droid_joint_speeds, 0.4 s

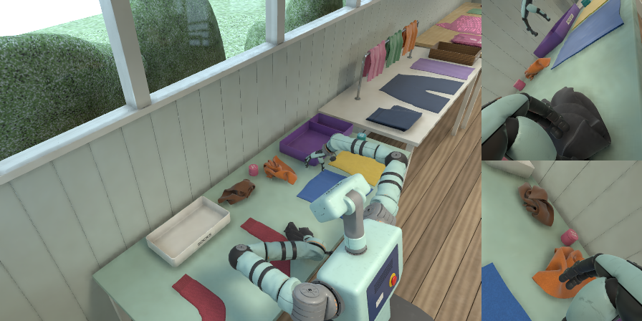R joints 59 104 -52 85 132 -56 -6, 539 -515 138, 0 0 -100, 96 27 0, 70, tips 12 -2 104, 18 81 105, 3 81 105. L joints 96 19 -88 129 58 -100 124, 318 -123 32, 12 -12 -99, -71 69 -17, 35, tips 12 -16 105, 17 -63 106, 4 -63 106. Torso joints 159. Base. Camera -176 783 1267, 56 -58 -59, -75 -66 -5

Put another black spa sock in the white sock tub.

[0.00, 0.00, 0.00, 0.00, 0.00, 0.00, 0.00, 0.13, 0.000, 0.000, 0.000, 0.000, 0.000, 0.000, 0.000, 0.000, 0.000, 0.22, -0.06, 0.27, -0.23, 0.50, 0.03, -0.12, 0.55, 0.000, 0.000, 0.000, 0.000, 0.000, 0.000, 0.000, -0.002, 0.000, 0.000, 0.000, 0.000, 0.000]
